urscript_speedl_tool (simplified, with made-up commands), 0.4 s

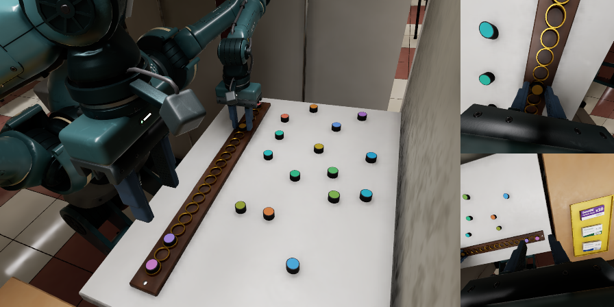R -117 252 249, 0 100 0, -40 0 -92, 44. L -28 499 730, 0 100 0, -92 0 40, 32. Base. Camera 532, -8 63 77, 99 12 0

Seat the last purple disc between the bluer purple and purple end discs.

right: speedl(in_tool([0.000, 0.000, 0.000, 0.00, 0.00, 0.00]), a=5)
right: rq_move(154)
left: speedl(in_tool([0.000, -0.002, -0.009, 0.00, 0.00, 0.00]), a=5)
left: rq_move(152)
set_base([0.000, 0.000, 0.000])
